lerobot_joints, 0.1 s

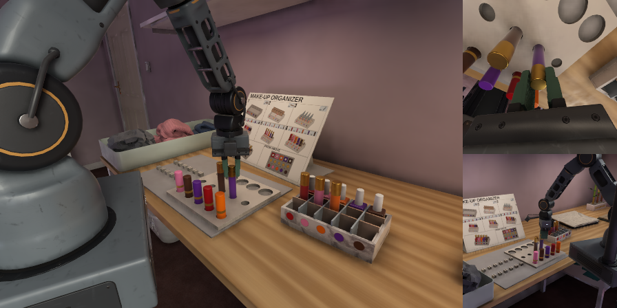R joints -30 33 116 0 31 -38, 409 204 103, 0 0 -100, 93 -37 0, 20. Torso joints 517. Base. Camera 196 -352 358, 34 88 -33, 93 -38 -5
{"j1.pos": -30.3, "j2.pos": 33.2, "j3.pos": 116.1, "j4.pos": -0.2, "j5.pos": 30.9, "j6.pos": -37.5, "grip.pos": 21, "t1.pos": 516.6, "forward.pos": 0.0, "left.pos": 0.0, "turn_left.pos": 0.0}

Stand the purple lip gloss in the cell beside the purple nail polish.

{"j1.pos": -30.2, "j2.pos": 30.6, "j3.pos": 116.3, "j4.pos": -0.1, "j5.pos": 33.3, "j6.pos": -37.7, "grip.pos": 0, "t1.pos": 516.7, "forward.pos": 0.0, "left.pos": 0.0, "turn_left.pos": 0.0}
